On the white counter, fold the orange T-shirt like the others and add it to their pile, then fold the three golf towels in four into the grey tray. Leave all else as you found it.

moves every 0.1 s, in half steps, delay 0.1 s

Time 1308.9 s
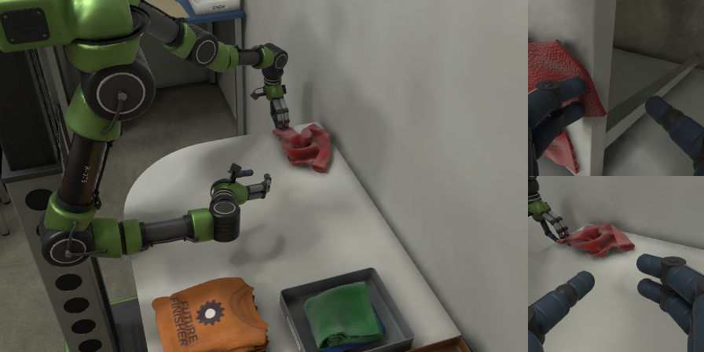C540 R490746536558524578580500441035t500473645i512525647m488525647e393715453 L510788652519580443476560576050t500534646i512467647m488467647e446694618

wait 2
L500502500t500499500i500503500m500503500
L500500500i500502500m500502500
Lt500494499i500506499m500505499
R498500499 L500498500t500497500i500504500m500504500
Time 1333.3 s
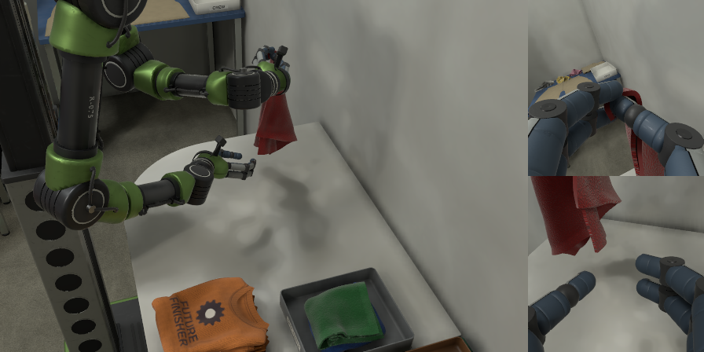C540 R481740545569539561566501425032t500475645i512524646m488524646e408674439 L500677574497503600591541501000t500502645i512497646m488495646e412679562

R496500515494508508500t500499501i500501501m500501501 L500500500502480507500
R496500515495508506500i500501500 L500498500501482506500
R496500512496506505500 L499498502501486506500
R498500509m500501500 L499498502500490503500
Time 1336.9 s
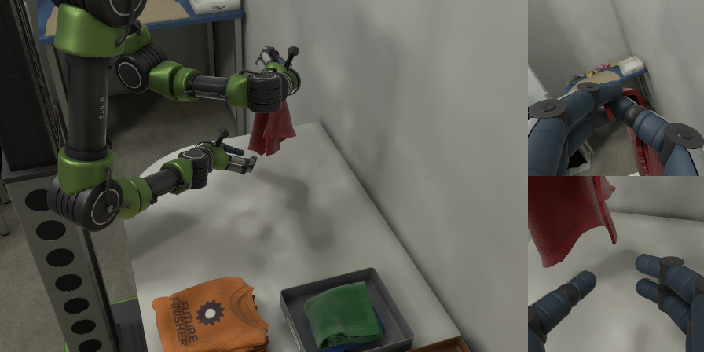C540 R483740550571546553560500420033t500475646i512524647m488524647e414676440 L500677574480501598587545517000t500502645i512497646m488495646e420677558

R545502547502508497500
R547502547502506497500m500498500
R547504544m500499500
R548504539
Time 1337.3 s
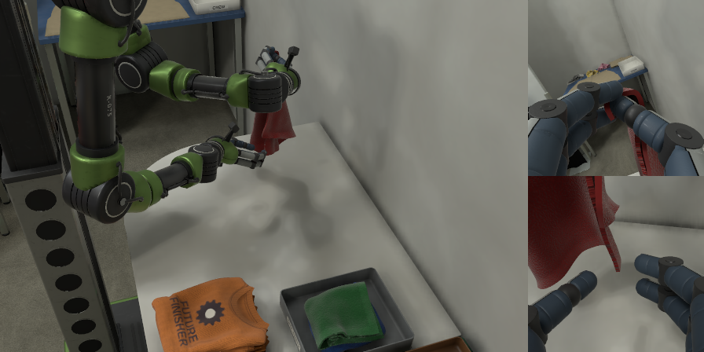C540 R489741556573545552558500418032t500475646i512524647m488524647e418678448 L500677574480501598587545517000t500502645i512497646m488495646e420677558

R543504533500502500500
R536502525
R522502514
R510500507
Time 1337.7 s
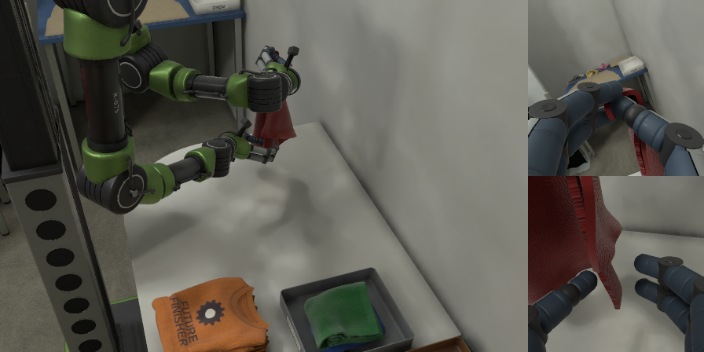C540 R498742563574544551556500417031t500475646i512524647m488523647e422680455 L500677574480501598587545517000t500502645i512497646m488495646e420677558

hold
hold
hold
hold
hold
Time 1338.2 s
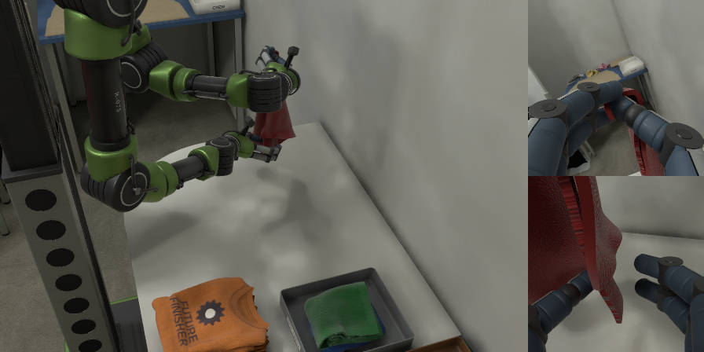C540 R499742563574544551556500417031t500475646i512524647m488523647e423680457 L500677574480501598587545517000t500502645i512497646m488495646e420677558

hold
hold
hold
Rt500503499i500498499m500498499
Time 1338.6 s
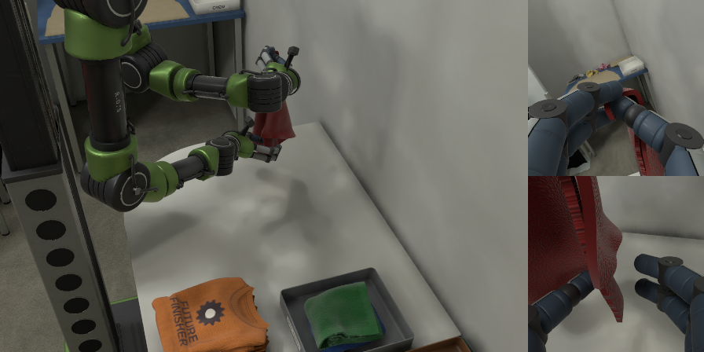C540 R499742563574544551556500417031t500475646i512524647m488523647e423680457 L500677574480501598587545517000t500502645i512497646m488495646e420677558

R496500502t500509497i500493498m500493498
Rt500503499i500497499m500497499
Rt500508497i500493498m500493498
Rt500497502i500502501m500502501
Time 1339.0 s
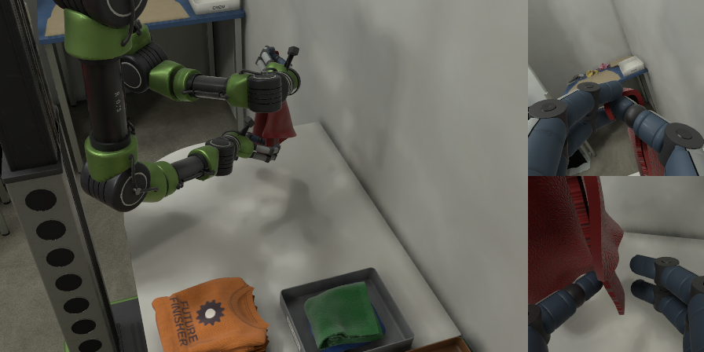C540 R499742564574544551556500417021t500481644i512519645m488519646e423680457 L500677574480501598587545517000t500502645i512497646m488495646e420677558

Rt500499502i500500501m500501501
Rt500501500i500499500m500499500
R499498502t500501501i500499501m500498501
Rt500504499i500497500m500497500
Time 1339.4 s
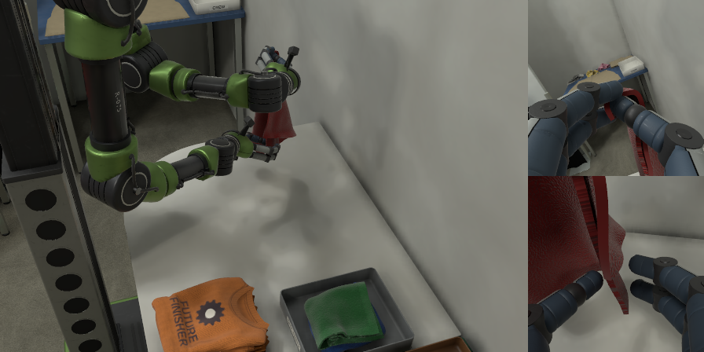C540 R499742564574544551556500417022t500480645i512519646m488519646e423680457 L500677574480501598587545517000t500502645i512497646m488495646e420677558

Rt500514495i500490497m500490497
Rt500503499i500498499m500498499
Rt500507498i500494498m500493498
Rt500495503i500503502m500502502
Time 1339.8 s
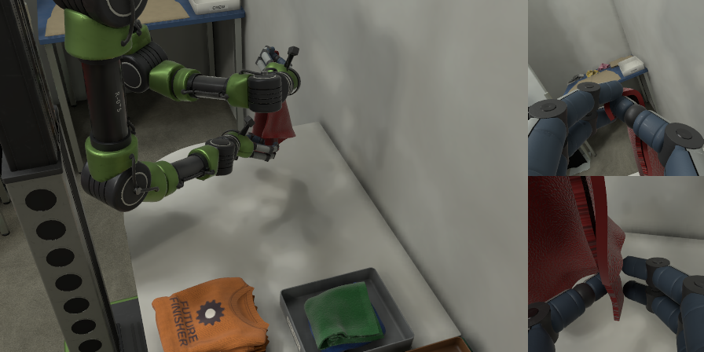C540 R499742564574544551556500417006t500489642i512513645m488513645e423680457 L500677574480501598587545517000t500502645i512497646m488495646e420677558

Rt500503499i500497499m500497499
Rt500510496i500491497m500492497
Rt500515493i500488495m500488495
R499498502t500516492i500487495m500487495
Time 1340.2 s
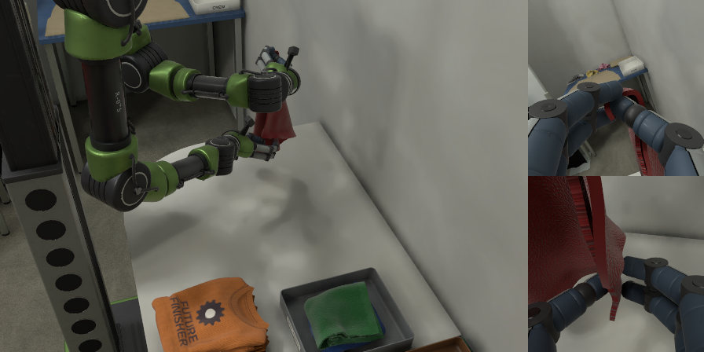C540 R499742564574544551556500417000t500492642i512510644m488509644e423680457 L500677574480501598587545517000t500502645i512497646m488495646e420677558

Rt500518490i500485494m500485494
Rt500520488i500483492m500483492
Rt500521488i500483492m500483492
Rt500521487i500483492m500482491
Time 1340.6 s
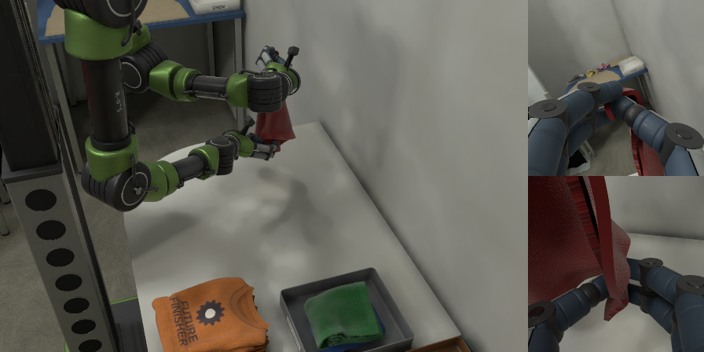C540 R499742564574544551556500417000t500494641i512507644m488507644e423680457 L500677574480501598587545517000t500502645i512497646m488495646e420677558

R499500502
Rt500521487i500482491
hold
hold
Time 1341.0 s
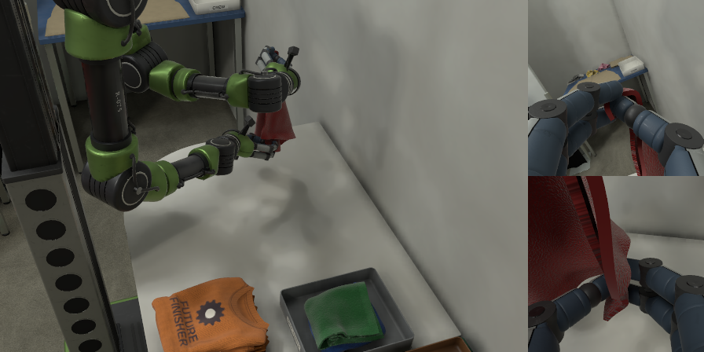C540 R499742564574544551556500417000t500495641i512507644m488507644e424680457 L500677574480501598587545517000t500502645i512497646m488495646e420677558

hold
R497498500
hold
hold
hold
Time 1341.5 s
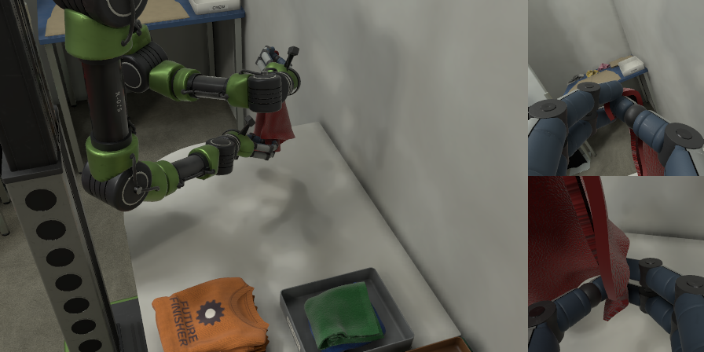C540 R499742564574544551556500417000t500495641i512507644m488507644e424680457 L500677574480501598587545517000t500502645i512497646m488495646e420677558

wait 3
R498498499
R500498497498498499500 L496500502497500500500
R499498494 L496500502493502502500
R500496490496498499500 L495500504492504504500
R500496487494496498500 L495500504488506506500
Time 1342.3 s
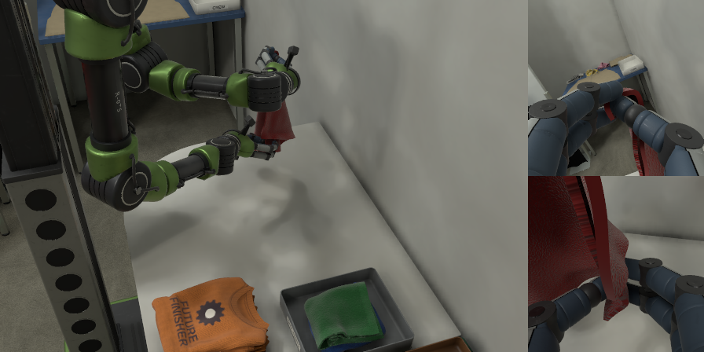C540 R500742564574544551557499418000t500495641i512507644m488507644e423680457 L500678574480502598587546517000t500502645i512497646m488495646e420677558

R501494486492496497500 L494498505485506506500
R503494482491496495500 L494498505481508508500
R503492480488496496500 L492500507478508509500
R505492476488494496500 L491502508475510509500
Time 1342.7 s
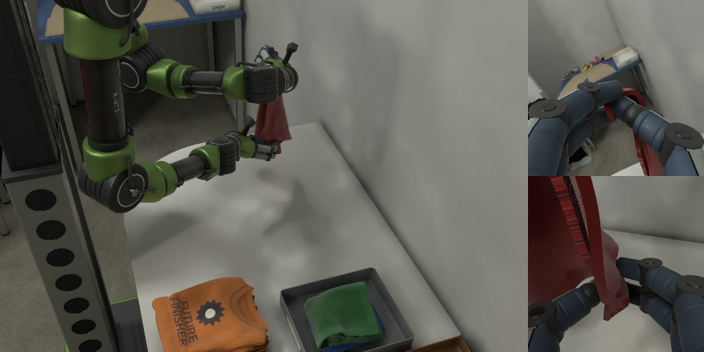C540 R500741562574545551558495419000t500495641i512507644m488507644e422680456 L499678575484509598586550510000t500502644i512497646m488495646e418677559

R505490474488494496500 L491502508475510509500
R506492472486494495500 L491500508474512510500
R505490471486492495500 L493500510471512511500
R506490469486492495500 L491500511470512510500
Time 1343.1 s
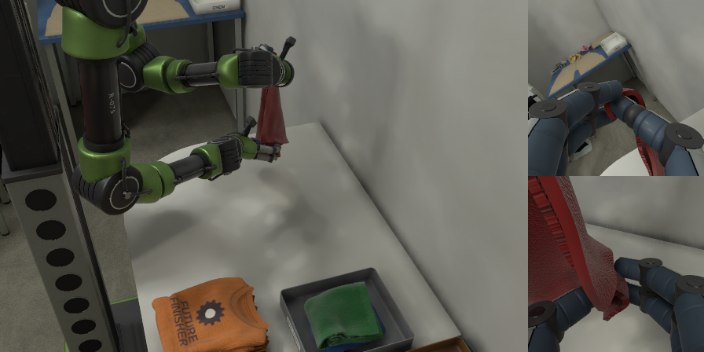C540 R501740558573547550561490421000t500495641i512507644m488507644e420679454 L498679576488520597584555499000t500502644i512497646m488495646e416678561

R506490469486492495500 L490500510470512510500
R506490469484494495500 L491502508470514507500
R505488471484494495500 L491502508468514506500
R508486470484494495500 L491502508468514506500
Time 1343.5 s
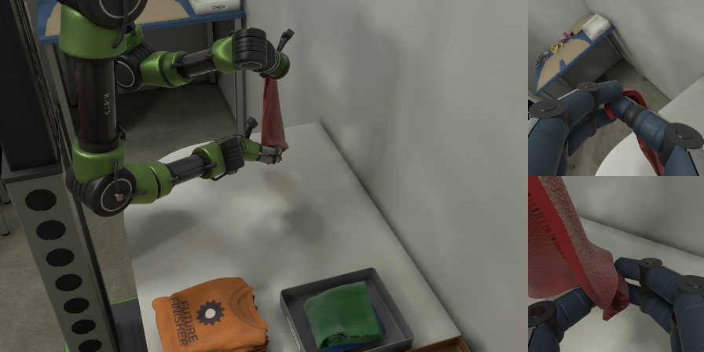C540 R502738552572549549564481426000t500495641i512507644m488506644e417679453 L497679578494537592579558482000t500502645i512497646m488495646e414679563

R508488470486492495500 L491504508466514504500
R508486470486492495500 L492504507468514503500
R506486469486492495500 L492504507466514502500
R506486469485494493500 L491504505467516500500
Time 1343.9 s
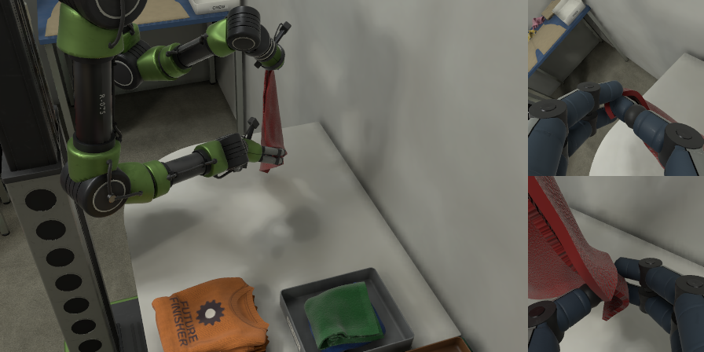C540 R503737548571551548566473430000t500495641i512507644m488506644e415678452 L497680579499552585576556467000t500502645i512497646m488495646e411679566

R506486469484494495500 L491506505464516500500
R506484472484494495500 L492506507466514499500
R506484472485494496500 L494508505466514499500
R506484469486492495500 L494508505464514498500
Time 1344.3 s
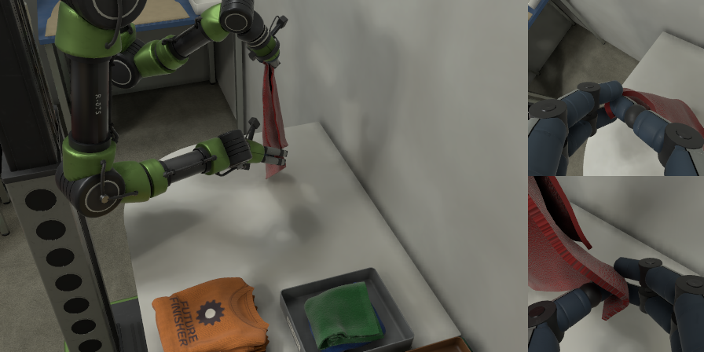C540 R505734542571553547568465436000t500495641i512507644m488506644e412678452 L496682579506569572571547448000t500502645i512497646m488495646e409680568

R506482469486492495500 L493508502464514498500
R506482469485492493500 L493508502462512496500
R506482469485494493500 L492510501462512494500
R508482470485494496500 L493510502462510494500
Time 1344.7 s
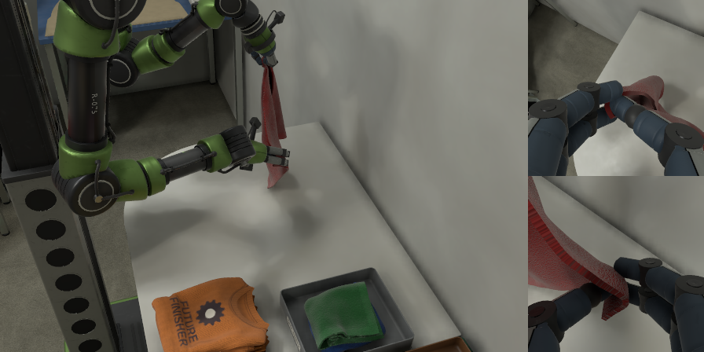C540 R506732537570555546570458442000t500495641i512507644m488506644e410678452 L495684580512582555567534434000t500502645i512497646m488495646e406680570

R508480470485494496500 L494510501460510492500
R509480469486492495500 L494510501460510492500
R506480469485492493500 L496512499460510492500
R507480468485494493500 L494512498462510491500
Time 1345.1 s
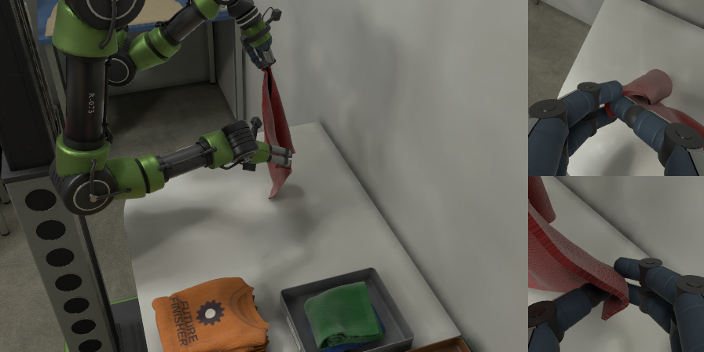C540 R507729532570557544571452449000t500495641i512507644m488506644e409677453 L495686579518592535564516425000t500502645i512497646m488495646e402681572

R506480469484494495500 L495512496462508491500
R506480469485494496500 L495514496462506491500
R506480469485494496500 L495514496460502490500
R506478469486492495500 L496516495460500490500
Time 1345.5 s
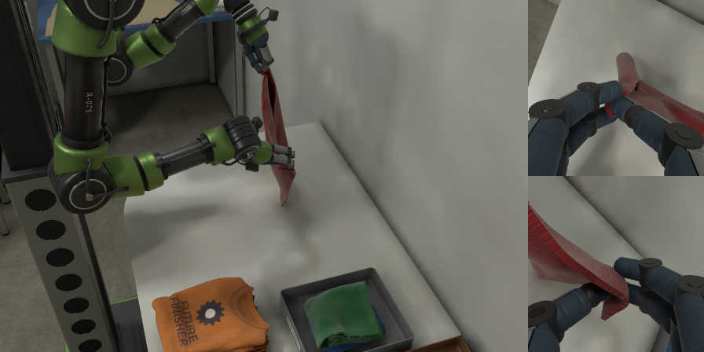C540 R509726528570558542571446455000t500495641i512507644m488506644e408677454 L495689579523596515561498420000t500502645i512497646m488495646e398681572

R506478469485492493500 L495516494459498491500
R506478469485492493500 L498516493460498490500
R506478469485494493500 L498516493460496490500
R508478470485494496500 L496516492459496488500
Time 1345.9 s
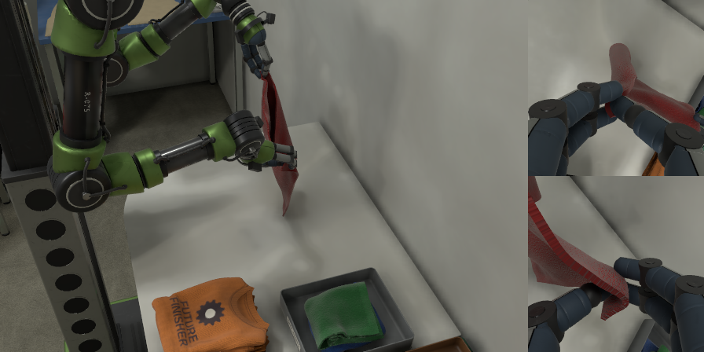C540 R510723523570559540572441463000t500495641i512507644m488506644e407677455 L495691577528596493560477423000t500502644i512497646m488495646e395681571

R508478470485494496500 L497518490459494488500
R508476470486492495500 L497518490459494488500
R506476469486492495500 L499520489460492490500
R505476471486492495500 L498518486460490490500
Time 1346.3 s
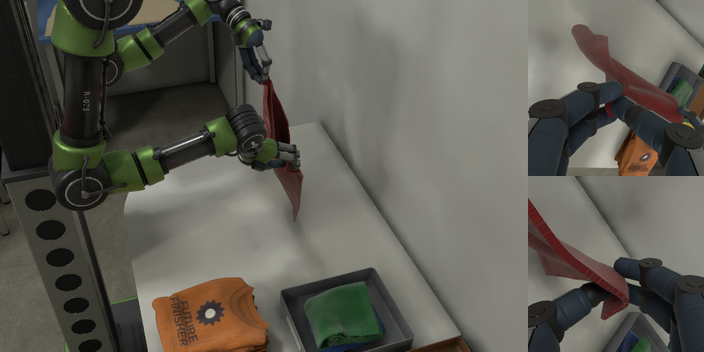C540 R512719517570561538571436472000t500495641i512507644m488506644e407677456 L495695575535589469560454434000t500502644i512497646m488495646e391680569

R505476471484494495500 L498520486462488491500
R506476472484494495500 L498520486462486491500
R506476472485494493500 L499520484462484491500
R506476472486492495500 L499520482462482491500
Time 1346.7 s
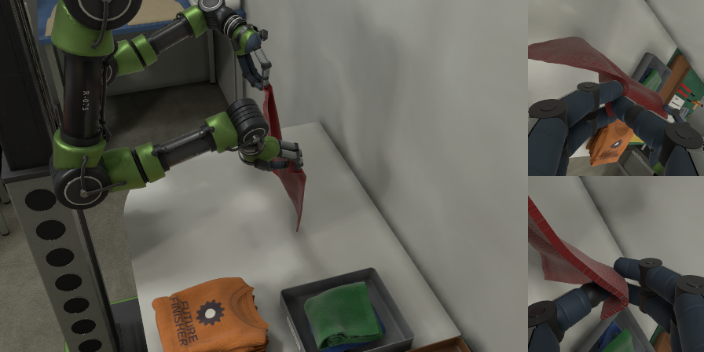C540 R513715512570562535571432481000t500495641i512507644m488506644e407677457 L495698573541578453560438450000t500502644i512497646m488495646e387680566

R506476472486492495500 L499520482462480491500
R507476475486492495500 L499520482463480492500
R505478476486494495500 L499520482465480493500
R505478476486494495500 L499520482466480494500
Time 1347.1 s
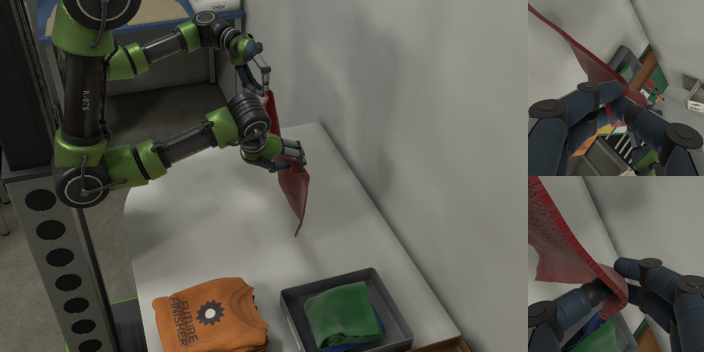C540 R514711508570563534569428490000t500495641i512507644m488506644e407678458 L495701570550564442561426472000t500502644i512497646m488495646e382679563

R504480478488494496500 L499520482468480496500
R503482480488494496500 L499518484471482495500
R503482482490496497500 L499514484474484495500
R503486487491496498500 L500512487478486496500
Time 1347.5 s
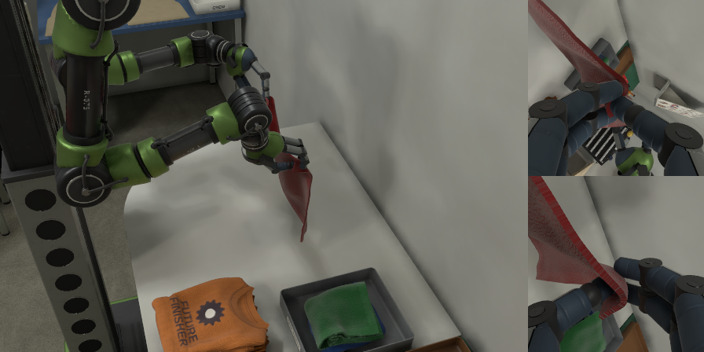C540 R515708504570563532568426497000t500495641i512507644m488506644e408678459 L496704566558552437561421492000t500502644i512497646m488495646e378678561

R501488488492498497500 L499510489482490497500
R500492493 L499506492487492497500
R499494494497498498500 L499504494
L500502497496496499500
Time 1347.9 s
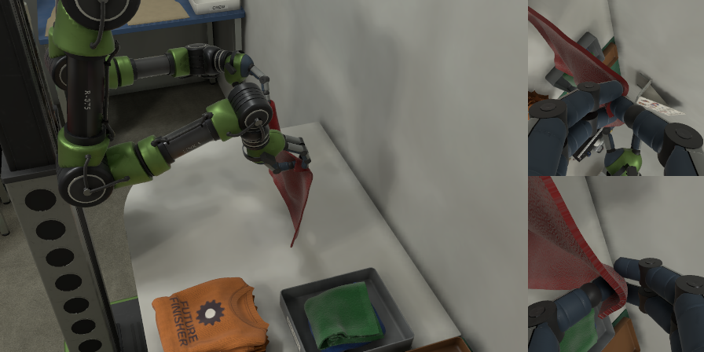C540 R515706502571564530567425502000t500495641i512507644m488506644e408678459 L496706564563543436560420505000t500501644i512497646m488495646e375678560

hold
R498498499
hold
hold
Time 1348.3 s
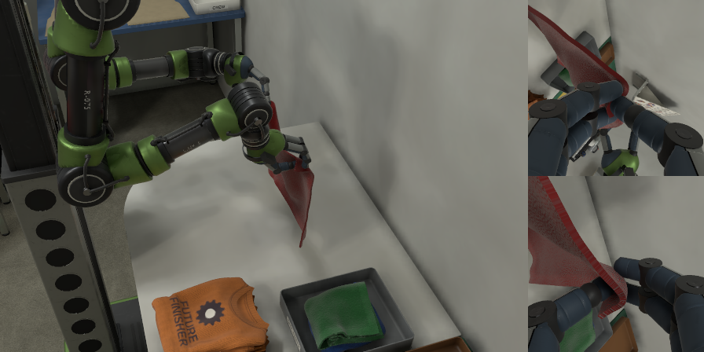C540 R515706502571564530566425503000t500495641i512507644m488506644e408678459 L496706564564542436560420508000t500501644i512497646m488495646e375677560

hold
hold
L498498499
hold
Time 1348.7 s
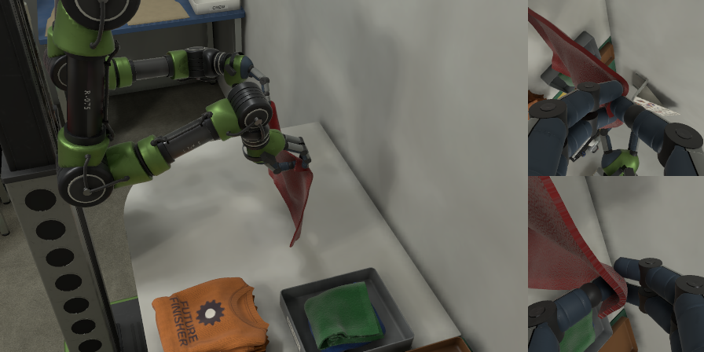C540 R515706502571564530566425503000t500495641i512507644m488506644e408678459 L496706564564542436560420508000t500501644i512497646m488495646e375677560

hold
hold
hold
hold
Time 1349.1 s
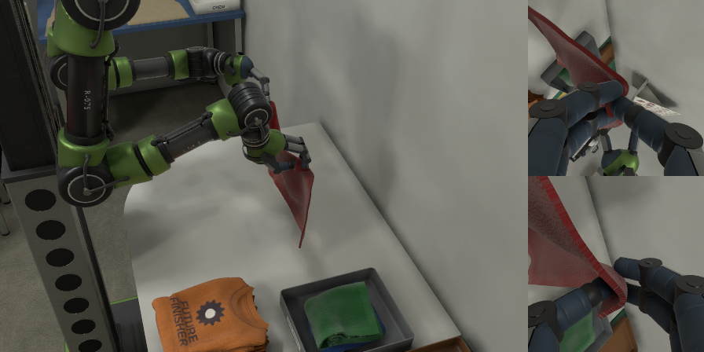C540 R515706502571564530566425503000t500495641i512507644m488506644e408678459 L496706564564542436560420508000t500501644i512497646m488495646e375677560

hold
hold
hold
L498500499
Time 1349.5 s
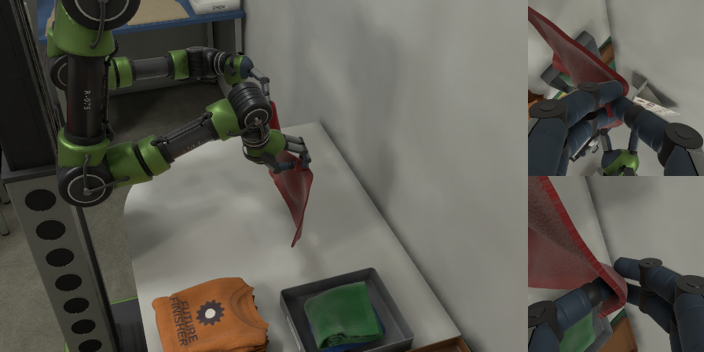C540 R515706502571564530566425503000t500495641i512507644m488506644e408678459 L496706564564542436560420508000t500501644i512497646m488495646e375677560

hold
hold
L498498499
hold
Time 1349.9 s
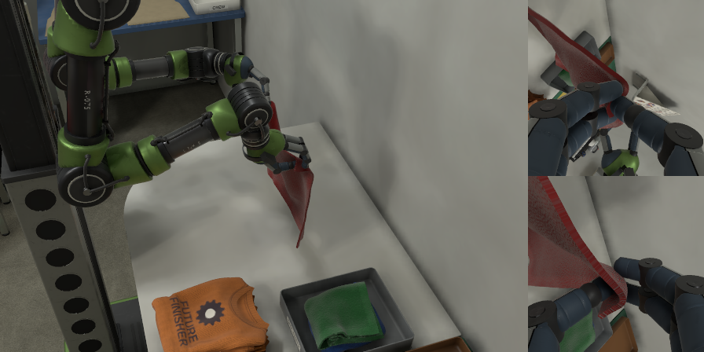C540 R515706502571564530566425503000t500495641i512507644m488506644e408678459 L496706564564542436560420508000t500501644i512497646m488495646e375677560

hold
hold
hold
hold
